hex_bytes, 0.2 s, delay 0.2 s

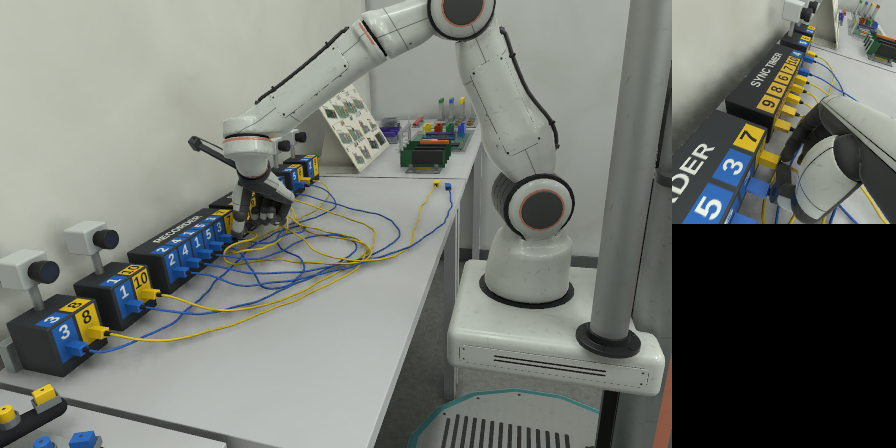R -237 397 1008, -37 93 6, 35 7 93, 0, tips 24 53 154, 26 80 156, 9 61 101, -14 58 89, -30 56 81. Base. Camera 429, -3 36 93, 100 8 0

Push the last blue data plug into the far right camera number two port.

800800800800800800F0D7FF8108048037E88088008008007FD7F380C7FA802810800800800
